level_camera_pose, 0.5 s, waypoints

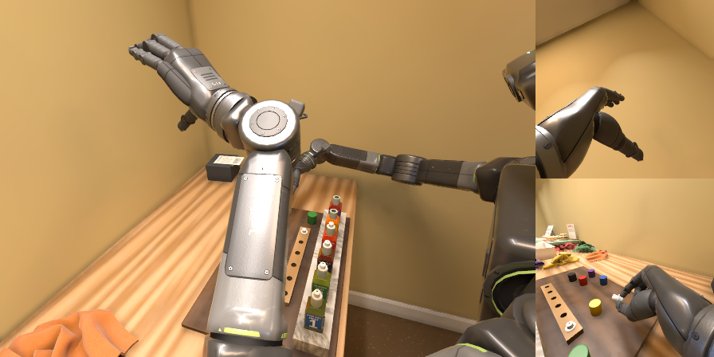R 40 483 732, -21 69 -69, -93 -35 -7, 1, tips 16 35 124, 16 58 125, 6 44 66, -10 42 59, -22 41 53. L -160 87 449, -74 34 58, 27 94 -21, 96, tips 15 12 123, 21 -106 124, 4 -106 125, -13 -107 122, -28 -104 102. Camera 574, -1 49 87, 100 2 0
R510621433479569431407465493001t500500500i500500500m500500500r500500500l500500500 L460522362426534558527594479096t500500500i500500500m500500500r500500500l500500500

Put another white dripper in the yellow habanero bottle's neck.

R524608420460560431476420444000t501507498i501494498m500500499r500500499l501500500
